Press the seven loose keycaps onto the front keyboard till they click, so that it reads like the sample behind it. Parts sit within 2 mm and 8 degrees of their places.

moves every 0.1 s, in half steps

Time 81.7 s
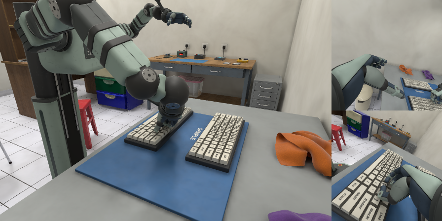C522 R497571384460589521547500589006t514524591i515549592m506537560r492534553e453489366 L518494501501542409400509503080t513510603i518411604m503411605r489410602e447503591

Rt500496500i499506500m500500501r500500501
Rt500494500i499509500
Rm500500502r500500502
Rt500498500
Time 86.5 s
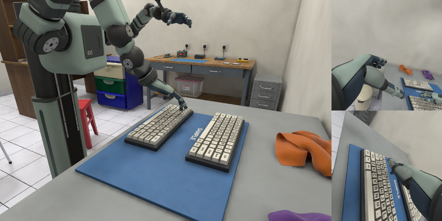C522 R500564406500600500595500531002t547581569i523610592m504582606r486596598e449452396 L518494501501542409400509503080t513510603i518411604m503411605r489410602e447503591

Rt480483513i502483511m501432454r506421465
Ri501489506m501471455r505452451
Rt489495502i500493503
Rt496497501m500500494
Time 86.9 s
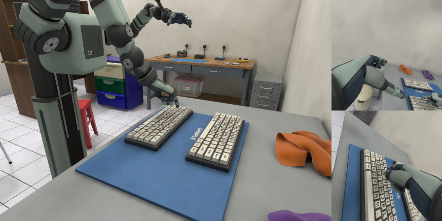C522 R500564406500600500595500531000t528567579i525594601m505533558r492531554e449452396 L518494501501542409400509503080t513510603i518411604m503411605r489410602e447503591

Rm500501495r500500495
R497508499i500499501r500501496
R497522497
R497530497m500500499
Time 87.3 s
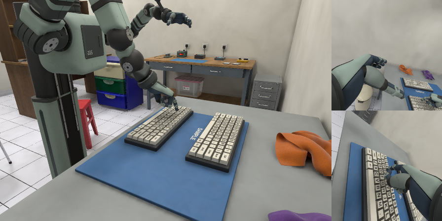C522 R499567406500600500595500531000t527566579i524593602m505534554r492532550e451454395 L518494501501542409400509503080t513510603i518411604m503411605r489410602e447503591

R496526495
R494520496
R494520496
R496522495i499497501
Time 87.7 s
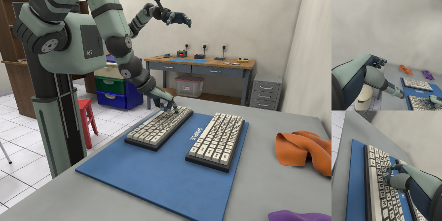C522 R499570406502600501595497531000t527566579i525596600m505534554r492532549e453457393 L517494501502542409400509503080t513510603i518411604m503411605r489410602e447503591

R496524495
R498524496i499495502
R498524496
R498524496
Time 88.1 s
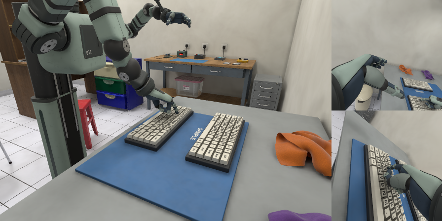C522 R499571406505600502595495531000t527566579i525598599m505534554r492532549e454459391 L517494501502542409400509503080t513510603i518411604m503411605r489410602e448502591

hold
Ri498493503
Ri498492503
R499514498i498491504
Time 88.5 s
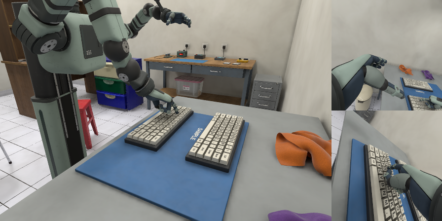C522 R499571406505600503595494531000t527566579i525597599m505534554r492532549e454459390 L517494501502542409400509503080t513510603i518411604m503411605r489410602e448502591

R499502498i498491504
R500490500i497490504
R499478503i497489504
R488476503i498491503
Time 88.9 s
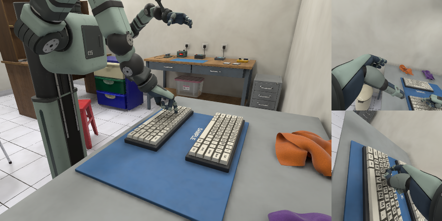C522 R500568406501600501595499531000t527566579i523587604m505534554r492532549e452456394 L518494501501542409400509503080t513510603i518411604m503411605r489410602e447503591

R474484505i500498501
R469494503i501505499
R478500501i502507498
hold
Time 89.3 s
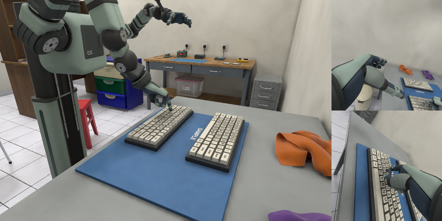C522 R495567407500600500595500531000t527566579i524591603m505534554r492532549e450453395 L518494501501542409400509503080t513510603i518411604m503411605r489410602e447503591

R498500501
Ri500501499
hold
hold
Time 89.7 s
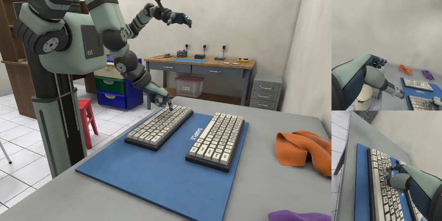C522 R495567407500600500595500531000t527566579i524592602m505534554r492532549e450453395 L518494501501542409400509503080t513510603i518411604m503411605r489410602e447503591

R497504497
R497512497
R497518497
R494520496
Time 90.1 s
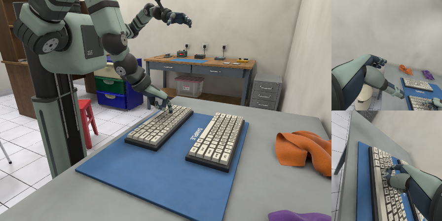C522 R495569407501600500595499531000t527566579i524593601m505534554r492532549e451455394 L518494501501542409400509503080t513510603i518411604m503411605r489410602e447503591

R494518496
R494522496
R497524497i500498501
R498526496i500496502
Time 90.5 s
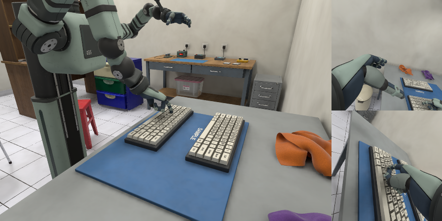C522 R494571407504600502595496531000t527566579i525598599m505534554r492532549e452457391 L517493501501542409400509503080t513510603i518411604m503411605r489410602e447502591

R498526496i500494503
R497524497i499492504
R497524497i499491505
Ri498490505
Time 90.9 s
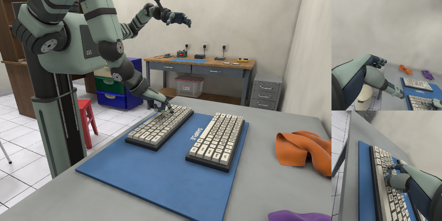C522 R494571407505600502595494531000t527566579i525599599m505534554r492532549e453459390 L517494501502542409400509503080t513510603i518411604m503411605r489410602e448502591

Ri499490504
R497520497i498488505
R497508499i498487505
R497496499
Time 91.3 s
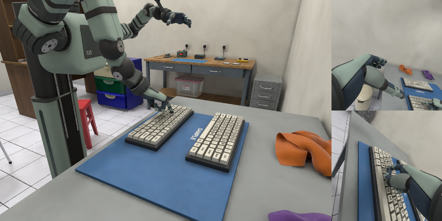C522 R495570407504600502595495531000t527566579i524595601m505534554r492532549e452458390 L518494501502542409400509503080t513510603i518411604m503411605r489410602e447503591

R498484501i499488504
R497478499i499490503
R502482486i499492502
R508490474i500504499
